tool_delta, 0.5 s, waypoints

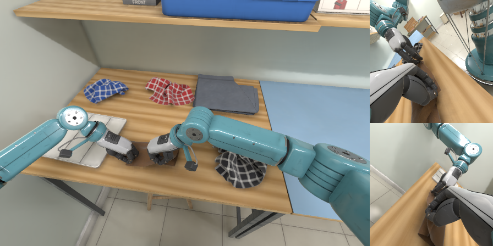R -72 495 266, 0 100 0, -97 0 22, 0, tips 15 46 121, 21 54 124, 4 56 124. L -207 530 291, 1 100 1, -100 1 8, 0, tips 16 -43 122, 21 -55 124, 4 -54 123. Base. Head 9 49. Camera 1323, 0 75 66, 100 0 0

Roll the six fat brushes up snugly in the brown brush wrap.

R492502488500500500500t502512495i499491496m500495498 L499508486499500500500t502486495i499510497m500503500 B500500500
